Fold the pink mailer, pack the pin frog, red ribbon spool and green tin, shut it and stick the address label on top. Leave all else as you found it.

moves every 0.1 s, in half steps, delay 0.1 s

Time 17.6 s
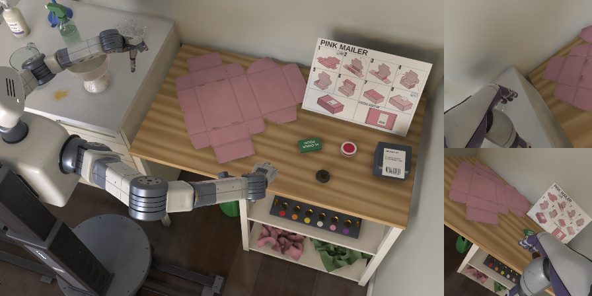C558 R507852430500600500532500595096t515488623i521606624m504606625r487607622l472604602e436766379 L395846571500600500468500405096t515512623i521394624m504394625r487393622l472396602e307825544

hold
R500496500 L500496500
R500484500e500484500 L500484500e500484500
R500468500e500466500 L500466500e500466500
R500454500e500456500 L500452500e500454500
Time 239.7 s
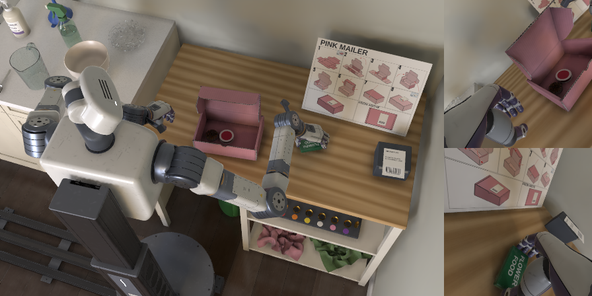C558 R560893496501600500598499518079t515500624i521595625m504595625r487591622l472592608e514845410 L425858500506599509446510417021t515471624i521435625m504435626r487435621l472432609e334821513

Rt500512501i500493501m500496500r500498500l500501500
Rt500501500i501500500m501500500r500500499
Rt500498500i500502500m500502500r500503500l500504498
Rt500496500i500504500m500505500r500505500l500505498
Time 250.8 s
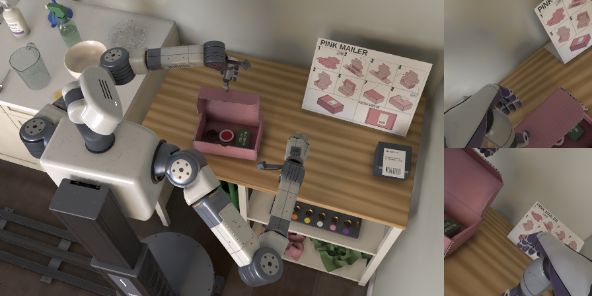C558 R539865467508593536521463590089t515495624i522599625m504599625r487600622l473597606e505820350 L485829521493598482464481409044t515483624i521423625m504424625r487423621l472421609e396787509

L500500498
hold
hold
L500504500
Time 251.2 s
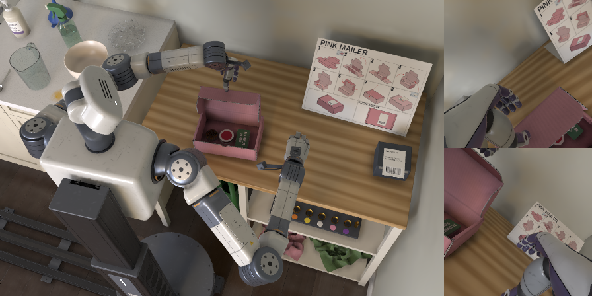C558 R539865467508593536521463590089t515495624i522599625m504599625r487600622l473597606e505820350 L485829521493598482464481408044t515483624i521423625m504424625r487423621l472421609e397792507

L500522500e500502502
L500540500498500500500e495498505
L498544498e491498506
L497540495e493494506
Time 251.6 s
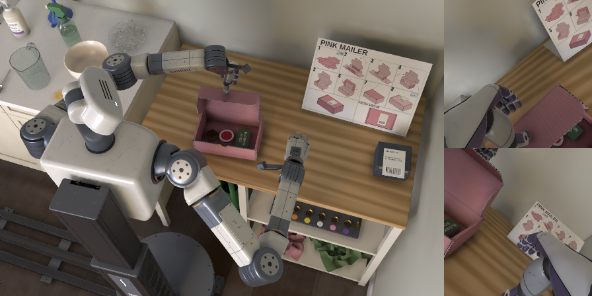C558 R539865467508593536521463590089t515495624i522599625m504599625r487600622l473597606e505821350 L485835521493598482465480409044t515483624i521423625m504424625r487423621l472421609e397792508

L497538484504498499500e495492505
L495538477506500499500
L493538469505502497500t500498500
L492538465505504497500t501496500
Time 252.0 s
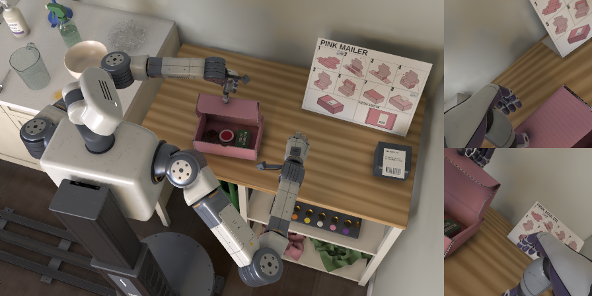C558 R538864467508593536521463590089t515495624i522599625m504599625r487600622l473597606e505821350 L484843517494599484464483408047t515486624i521423625m504424625r487423621l472421609e395792509

L492536463511508495500
L491534461519508494500t501494500
L491534461526506490500t501493500e488526501
L490532463532504487500t500492500e489540496
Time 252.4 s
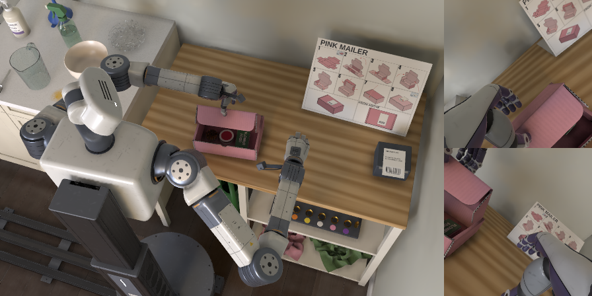C558 R538864467508593536521463590089t515495624i522599625m504599625r487600622l473597606e505821350 L483848509497600492460491409048t515486624i522423625m504424625r487423621l472421609e393796510

L490534465533502484500e493554489
L491534467533500484500t500493500e497558484
L491534467533500484500e500558480
L493530469531500485500t500497500i499501500e501554477
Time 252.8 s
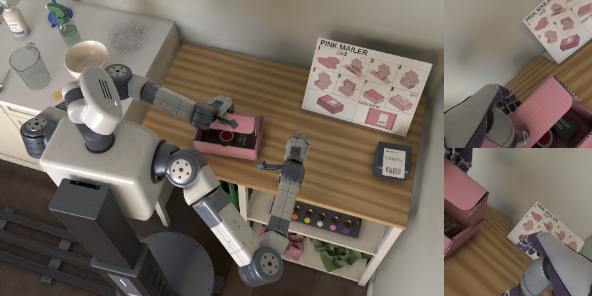C558 R538865467508593536521463590089t515495624i522599625m504599625r487600622l473597606e505820350 L481855501508598518459520411042t515480624i522423625m504424625r487423621l472421609e391805508

L496520480520500489500t500499500e500538484
hold
Lt501500500i500503500
Lt500501500
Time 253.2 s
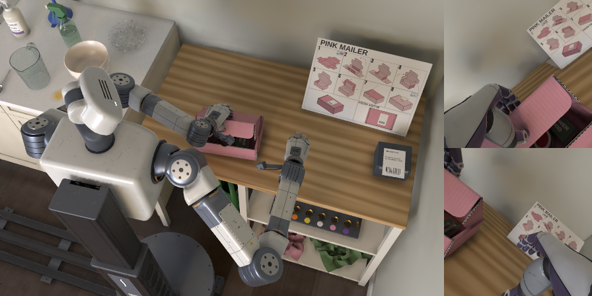C558 R538864467508593536521463590089t515495624i522599625m504599625r487600622l473597606e505820350 L480859498514594530460533414042t515480624i521422625m504424625r487423621l472421609e391813505

L500504500502500500500
L498516492515500495500t500501500i500503500e501524487
L494530481526500488500e501546475
L491538477531500485500e499558467
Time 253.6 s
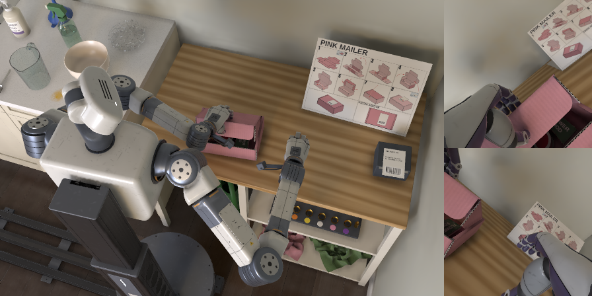C558 R538865467508593536521463590089t515495624i522599625m504599625r487600622l473597606e505820350 L480860497517592536461540417043t515482624i521424625m504424625r487423621l472421609e392815504

L491538477531500485500e498558464
R500500500 L491536477526500488500t500501500e494556464
L491530479517500492500e491550469
L490522482498500500500e483544477
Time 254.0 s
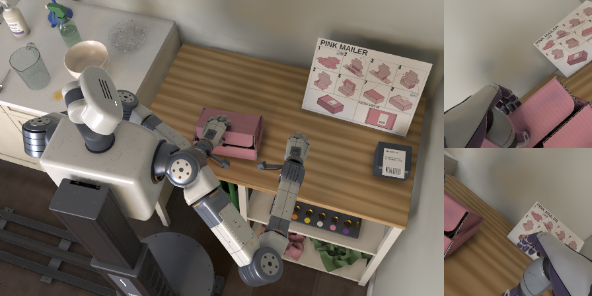C558 R539864467508593536521463590089t515495624i522599625m504599625r487600622l473597606e505820350 L479867493525582552465558426044t516482624i521423626m504424625r487423621l472421609e391826497

L486516483481500508500t499499500e474540483
L486512485472500512500i500504500e474536483
L486514485471500515500e475536481
L491518488472500514500m501501501e480536476
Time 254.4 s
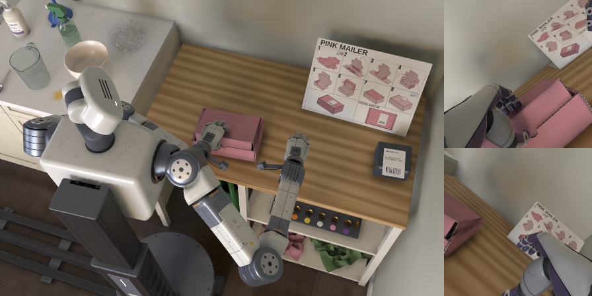C558 R538864467508593536521463590089t515495624i522599625m504599625r487600622l473597606e505820350 L476871489520589541462546419044t515482624i521423626m504423625r487423621l472421609e386835493

L496524491474500512500e486536472
L499526494481500508500e490530474
L500524498489500507500e493522479
L500522500493500504500e494518481
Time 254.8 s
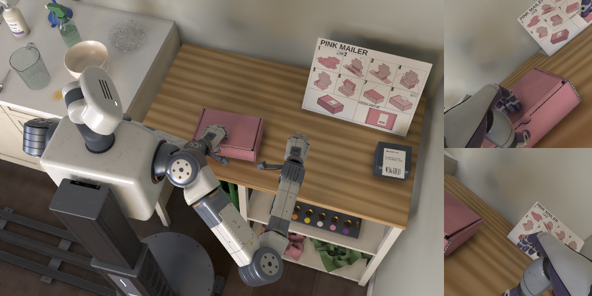C558 R539864467508593536521463590089t515495624i522599625m504599625r487600622l473597606e505820350 L474876486513596526459529413043t515482624i521426626m504423626r487423621l472421609e382842488

L500520500494500501500m500502499e494516483
Li500498500
L500508500
L500488502
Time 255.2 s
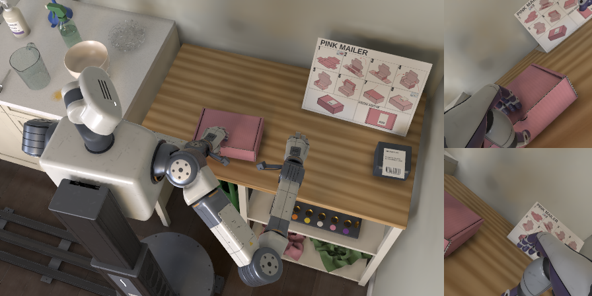C558 R538864467508593536521463590089t515495624i522599625m504599625r487600622l473597606e505820350 L474878486512596524459526413044t515482624i521425625m504422625r487423621l472421609e381845485

L500466502i501498500m499503500
L502450502m499501500
L500450498m500499500
L500468500
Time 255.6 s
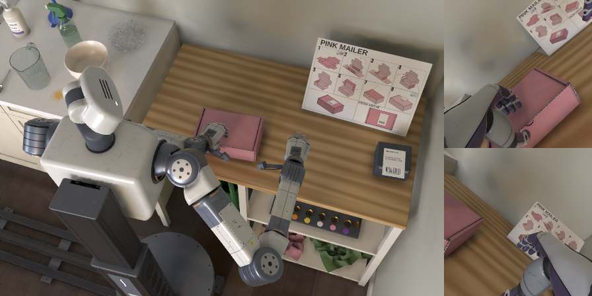C558 R539865467508593536521463590089t515495624i522599625m504599625r487600622l473597606e505820350 L475871486511597523459526412043t515482624i522423625m504425625r487423621l472421609e382844486

L500488500i499501500
hold
hold
R515502495503502497500t500507500i499492500m500494500r501494500l500494503e487512499 L496496517497514505500t500495500i500505500m500505500r500505500l500506500
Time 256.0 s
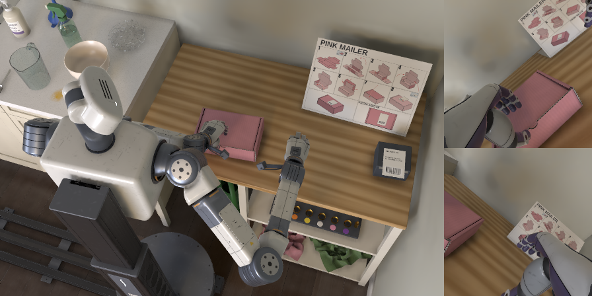C558 R539865467508593536521463590089t515495624i522599625m504599625r487600622l473597606e505820350 L474868486511597523459526413043t515482624i521424625m504424625r487423621l472421609e383843486

R530506487507506494500t500513500i499486500m500488500r501488500l500488503e475524497 L491492535496528509500
R536508486509508494500t500512500i500487500m500488500r500488500l500488502e479518497 L489490541494534510500t500495500i500505500m500505500r500505500l500506500e461472554
R536508488509506494500t500512500i500487500m500488500r500488500l500489500e489508496 L489492541494534510500t500496500i500505500m500505500r500505500l500504500e461460562
R538508485509506494500t500512500i500487500m500488500r500488500e487512499 L491490541494534510500t500500499i500501500m500499500e463450564
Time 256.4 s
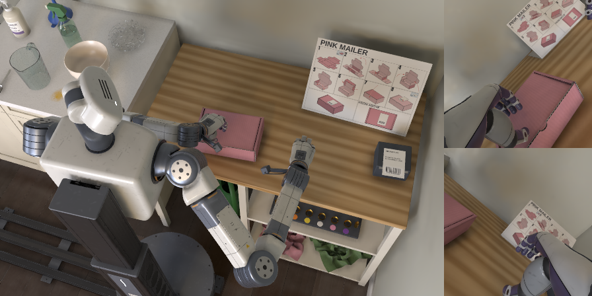C558 R545865465513590541523457587063t515507624i521585625m504587625r488587622l473583610e502824350 L473867493509598518441520422033t515477625i521430625m504429625r487429621l472428609e378840493

R538508485509508496500t500511500i500488500m500488500r500488500l499491499e480524502 L491490541494536510500t500491498i500505499m500502500e461452556
R536508486509508496500t500510500i500489500m500488500r500488500l500495500e482520502 L490490539494534510500t500498500i500501500m500502500e463462543
R536508486509508494500t500509500i500496500m500493500r500495500l500495500 L488490539494534510500t501491499i500506499e463464537
R536508486509508494500t500503500i500496500m500495500r500495500l500496500 L488490539493534508500t502482495i500511497m500506498
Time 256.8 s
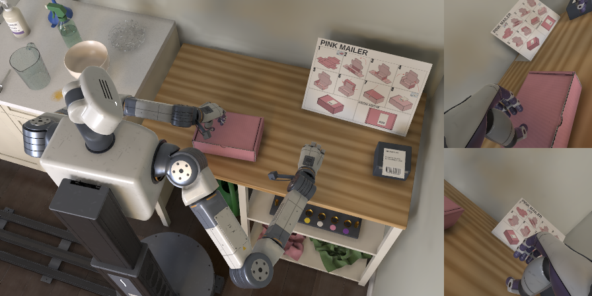C558 R553867462518587546526451583035t515521624i521570625m504572625r488572622l473574609e498827350 L470865501506599512422512439025t515472624i521433625m504432625r487432621l472430609e370830505

R536508486509508494500t500503500m500497500r500496500 L491490541493534508500t500502500i500499500m500501500
R536508486509506494500t500503499m500499500 L490490539494534510500t499508502m500499501
R536508488509506494500t501514497i500494499m500497499 L491490541494534510500
R536508486509508496500t500504500i500498500m500499500 L491490541494534510500
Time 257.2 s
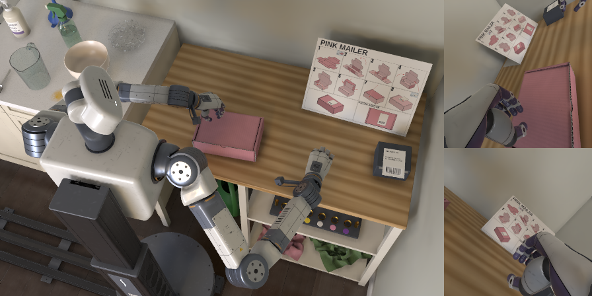C558 R561868459524583551528444578026t515526624i521567625m504568625r488568622l472570609e496831351 L468862509501600507408504461022t515471624i521434625m504433625r487432621l472430609e364822512

R538508485509508496500t501510498i500494499m500496499 L491490541494534510500
R540508485509508494500t499494502i500503501m500501501 L490490537494534510500t500501500
R542510485509508494500 L491492535493530508500
R547510483511510493500 L492492530495526505500
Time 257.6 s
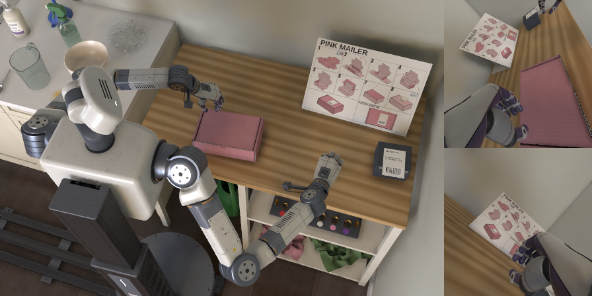C558 R568870457530579554530438573015t516533623i521563625m504566625r488568622l472570609e490840357 L466861517496600503402496482025t515473624i521433625m504433626r487432621l472430609e362815516

R555512480514514491500t500497500 L494494526495522505500
R563514478516516490500 L495494522497518507500
R569516477518516490500e493546571 L498496517497514505500
R578518474520518487500e504540581 L498498511498510502500
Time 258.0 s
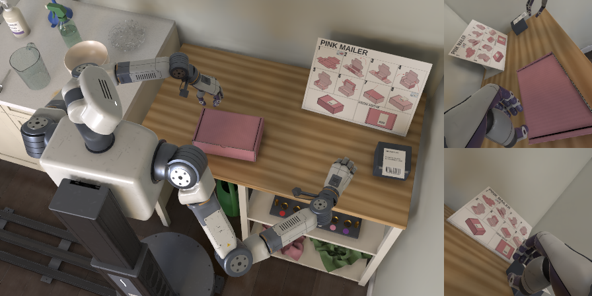C558 R580872453539571559532430563025t515526624i521567626m504568626r488568622l472570609e485851369 L464859522492600501400492499025t515473624i521433625m504433626r487432621l472430609e363811517

R584520471520522487500 L499498506500506502500
R588520470522524487500
R590522470522524487500
R592522469522524487500
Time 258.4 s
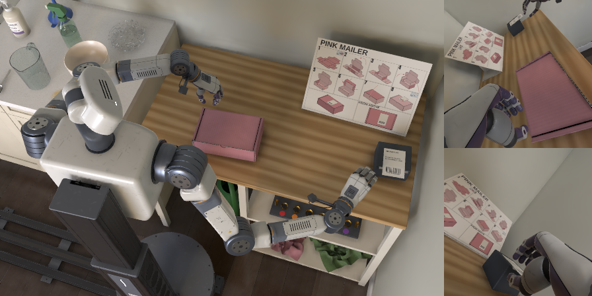C558 R601876446556555562534416543026t515526624i521567626m504568626r488568622l472570609e488858388 L464859524490600501401490504025t515473624i521433625m504433626r487432621l472430609e364810517

R586520473522522487500
R553514482512514491500
R521506493503506497500
hold
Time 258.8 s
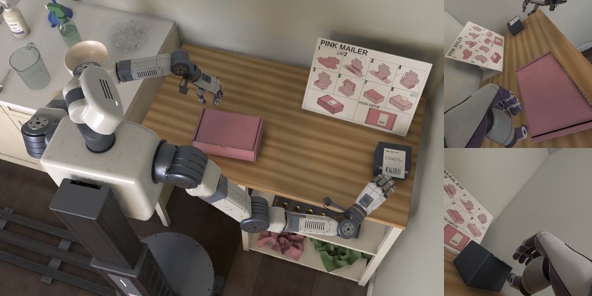C558 R616879442568542561531409528026t515526624i521567626m504568626r488568622l472570609e502854404 L464859524490600501401490504025t515473624i521433625m504433626r487432621l472430609e364810517

hold
R507500515500502500500
R519504531500504500500
R524504536
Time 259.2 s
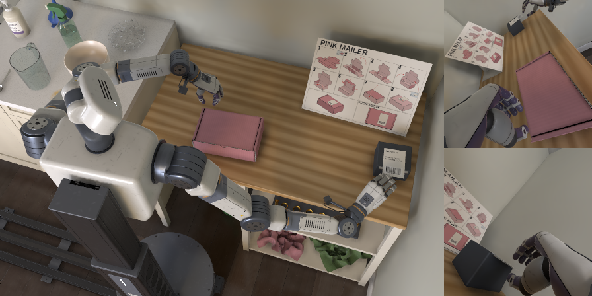C558 R617879444568542560532409528026t515526624i521567626m504568626r488568622l472570609e503853405 L464859524490600501401490504025t515473624i521433625m504433626r487432621l472430609e364810517

R521502530
R518500525
R515498519
hold
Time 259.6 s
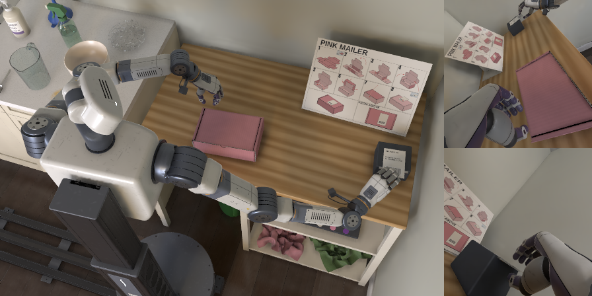C558 R621879449569542559532409527026t515526624i521567626m504568626r488568622l472570609e509849410 L464859524490600501401490504025t515473624i521433625m504433626r487432621l472430609e364811517

R503500503
R500502502500502500500
R500500500
hold
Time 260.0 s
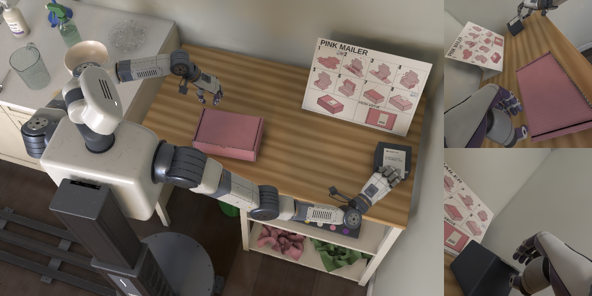C558 R623879451569542559532409527026t515526624i521567626m504568626r488568622l472570609e511848411 L464859524490600501401490504025t515473624i521433625m504433626r487432621l472430609e364810517

Rt500505500i500494500m500494500r500495500l500495500
hold
Rt500505500i500493500m500494500r500495500l500495500
Rt500504500i500494500m500494500r500495500l500495500
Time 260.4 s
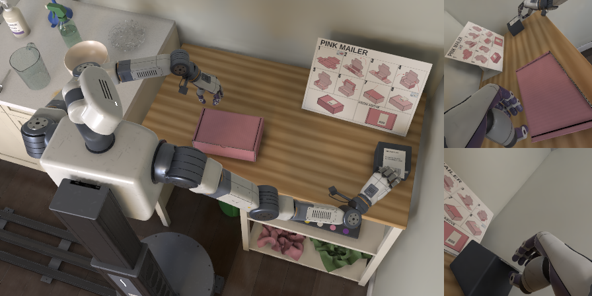C558 R622879451569542559532409527016t515530624i521562626m504562626r488563622l472566609e510848411 L464859524490600501401490504025t515473624i521433625m504433626r487432621l472430609e364811517

Rt500504500i500494500m500494500r500495500l500495500
Rt500504500i500493499m500494499r500494500l500495500
Rt500504500i500493499m500494499r500494500l500495500
Rt500504500m500495500r500494500l500495500
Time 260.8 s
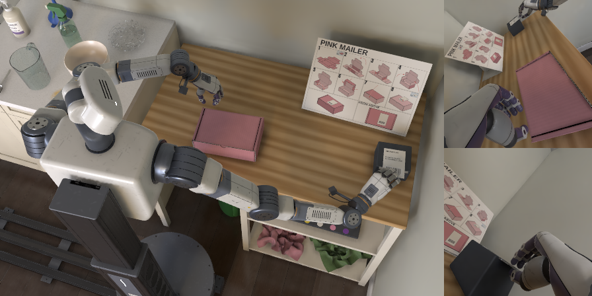C558 R622879451569542559532409527004t515535624i521554625m504555625r488557622l472560609e510848411 L464859524490600501401490504025t515473624i521433625m504433626r487432621l472430609e364811517

Rt500505500i501500500m500496500r500495500l501495500
Rt500502499i500499499m500500499r500493500l501492500
Rt501507497i499495498m500500498
Rt501511495i499491497m500498498
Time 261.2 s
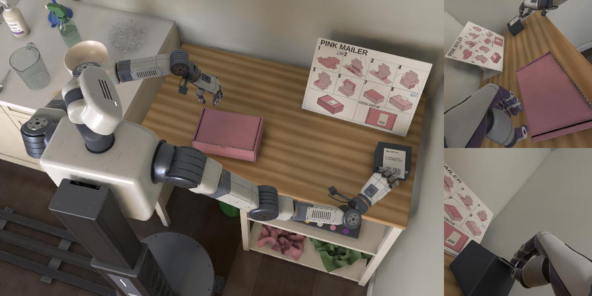C558 R622879450569542559532409527001t515537624i521553625m504553625r487549622l472552609e510848411 L464859524490600501401490504025t515473624i521433625m504433626r487432621l472430609e364811517

Rt501513495i499491497m500497499r500498499
hold
hold
hold
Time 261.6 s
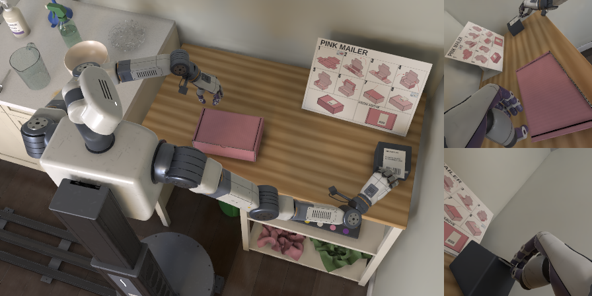C558 R622879451569542559532409527000t515539623i521552625m504552624r487547622l473549609e510848411 L464859524490600501401490504025t515473624i521433625m504433626r487432621l472430609e364811517

hold
hold
Rt501511497m500497499
hold
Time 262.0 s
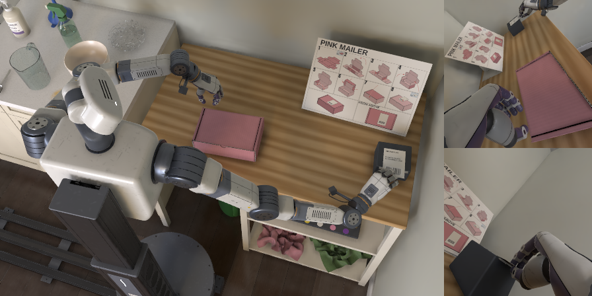C558 R622879451569542559532409527000t515539623i521552625m504552624r487546621l473549609e510848411 L464859524490600501401490504025t515473624i521433625m504433626r487432621l472430609e364811517

hold
hold
hold
R500492498
R499480496
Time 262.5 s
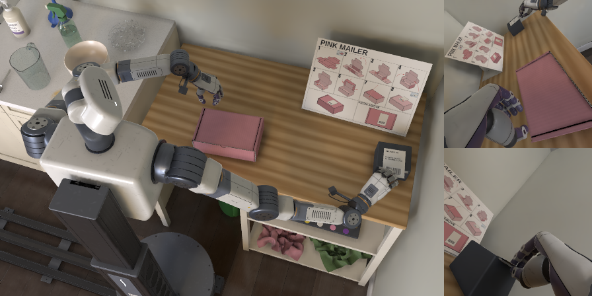C558 R622879451569542559532409527000t515539624i521552626m504552625r487546621l473549609e510848411 L464859524490600501401490504025t515473624i521433625m504433626r487432621l472430609e364811517

R498470492t501511496i499490496m500495498r500499499
R497464486e480514476
R496460480
R494456475
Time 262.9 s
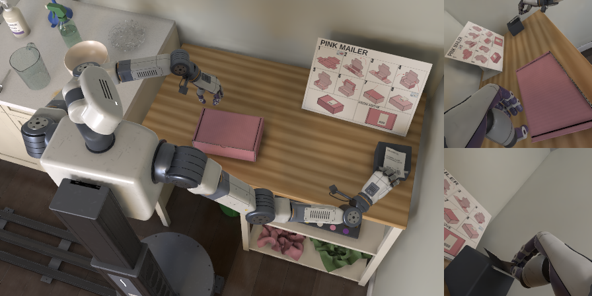C558 R622875449569542558532409527000t515540623i520551625m504551625r487546621l473549609e506851408 L464859524490600501401490504025t515473624i521433625m504433626r487432621l472430609e364810517

R492448471
R491438469
R491432467
R491436469t501507498i500492498
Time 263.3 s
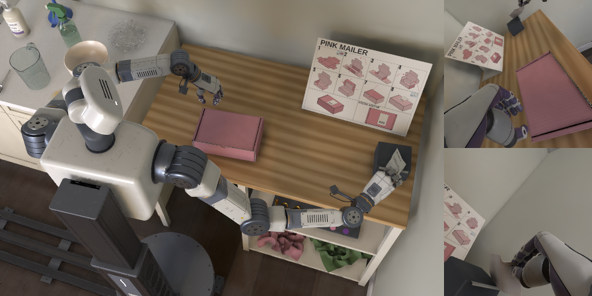C558 R621862443569542558532409527000t515541623i520551625m504551625r487545620l473549609e502854400 L464859524490600501401490504025t515473624i521433625m504433626r487432621l472430609e364810517

R494460481t501505499i500494498r500501501
Rt501505498
R502500500t501507498m501497498
Ri500498499
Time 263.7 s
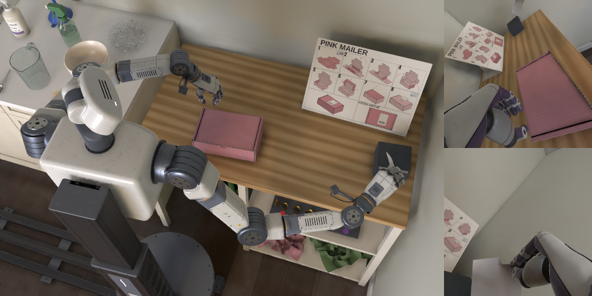C558 R619853439569542559532409527000t515539624i521548625m504550625r487546621l473549609e500854394 L464859524490600501401490504025t515473624i521433625m504433626r487432621l472430609e364810517

hold
hold
hold
R502502500
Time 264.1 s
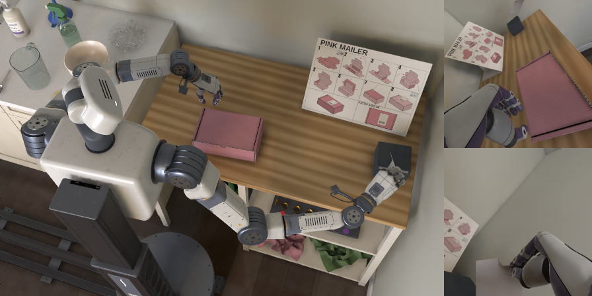C558 R619853439569542559532409527000t515538624i521548625m505550624r487546621l473549609e500854394 L464859524490600501401490504025t515473624i521433625m504433626r487432621l472430609e364810517

hold
hold
hold
R459496519493502504500e462514469
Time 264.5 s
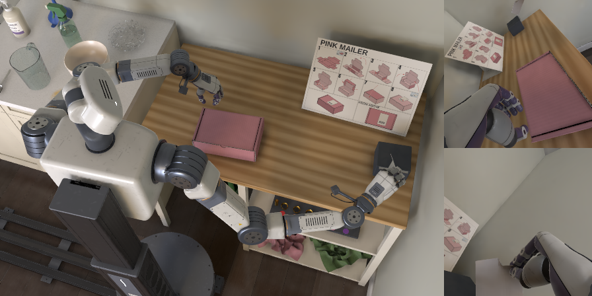C558 R620854439569542559532409527000t515538624i521548625m505550624r487546621l473549609e500854394 L464859524490600501401490504025t515473624i521433625m504433626r487432621l472430609e364810517

R419492541487504507500e430522442
R398490549487506507500t502510497r500499500e425514422
R400486549487506505500t502511496m500496498
R404488548487506505500t502513496i500497499
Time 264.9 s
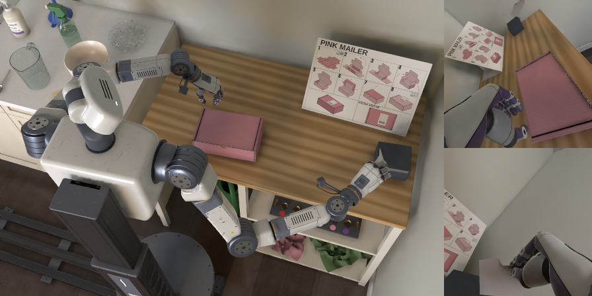C558 R606852445569549553537413533000t515538624i521548625m505550624r487546621l473549609e489857384 L464859524490600501401490504025t515473624i521433625m504433626r487432621l472430609e364810517

R405488550489504505500t503513495i500497498e536398359
R401494551491504506500m500496497e549398397 Le498494502
R402498548491504506500i499496498e535430447
R404496546490502502500t502512496e520462477
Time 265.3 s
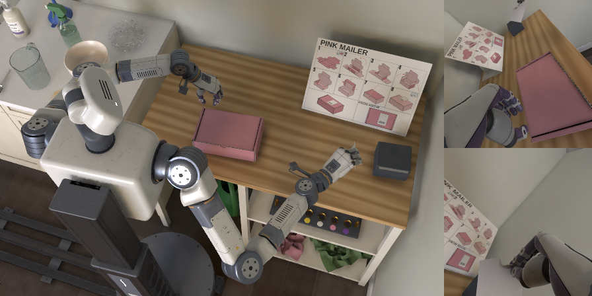C558 R587850454569555547540417538000t515539624i521548625m504550624r487545621l473549609e493839357 L464859524490600501401490504025t515473624i521433625m504433626r487432621l472430609e364810517

R402496548490500500500e511484493
R404496546492498500500e503502503
R404496546495496497500
R404498546497496495500
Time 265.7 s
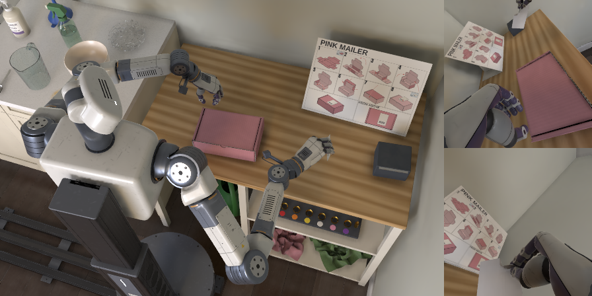C558 R566850464569559542542420543000t515539624i521548625m504550623r487545621l473549609e495835355 L464859524490600501401490504025t515473624i521433625m504433626r487432621l472430609e364810517

R404498546497494495500t502510497i500497499m500497499
R404500546498492492500t502508497
R403500544500490492500i500498499
R403500544500490492500e466542530
